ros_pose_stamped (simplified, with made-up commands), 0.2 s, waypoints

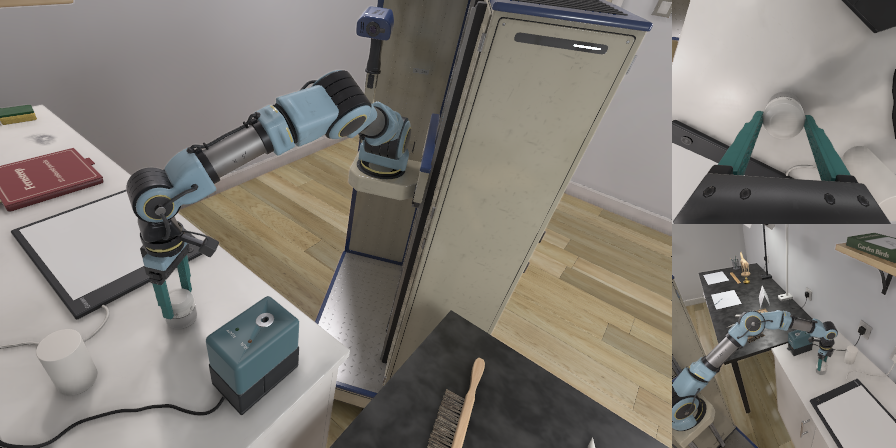R 773 -420 56, 0 0 -100, 100 5 0, 58. Camera 1217 -33 671, -78 -16 -60, -26 96 9
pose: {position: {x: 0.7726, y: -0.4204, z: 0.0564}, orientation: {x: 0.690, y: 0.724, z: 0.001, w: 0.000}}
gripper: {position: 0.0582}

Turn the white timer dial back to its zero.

pose: {position: {x: 0.7721, y: -0.4198, z: 0.0542}, orientation: {x: 0.687, y: 0.727, z: 0.005, w: 0.004}}
gripper: {position: 0.0783}
